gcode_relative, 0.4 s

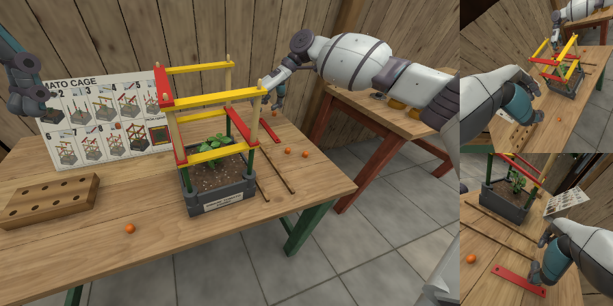R 722 -518 118, 1 4 -100, 26 96 4, 23, tips 25 28 134, 25 88 135, 9 54 93. L 519 77 395, 0 0 -100, -71 70 0, 36, tips 21 -30 153, 34 -86 154, 9 -86 155. Base. Head -32 43. Camera 248 -44 493, 62 -39 -68, -53 -85 0

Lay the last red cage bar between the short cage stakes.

T1 G91 G1 X8.5 Y-33.8 Z-59.9
T2 G91 G1 X0.0 Y0.0 Z0.0 A0.0 B0.0 C0.0 S36.0
